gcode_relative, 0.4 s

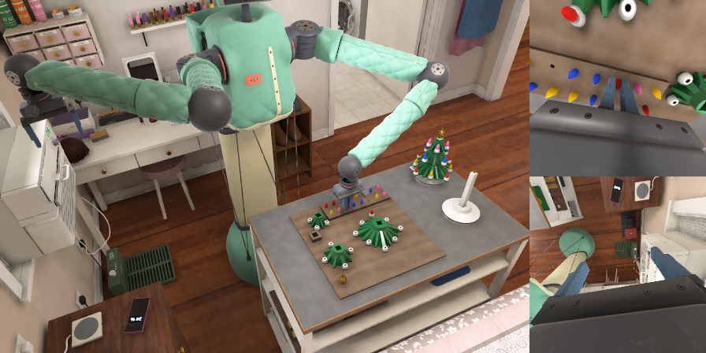R 290 -752 1393, 0 0 -100, 0 -100 0, 110. L 560 133 837, 0 0 -100, -10 -100 0, 11. Base. Camera 1425 -605 1977, -70 31 -65, 47 88 -9

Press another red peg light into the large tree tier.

T1 G91 G1 X0.0 Y0.3 Z0.2
T2 G91 G1 X14.6 Y-5.5 Z35.8 A0.0 B0.0 C0.0 S0.0
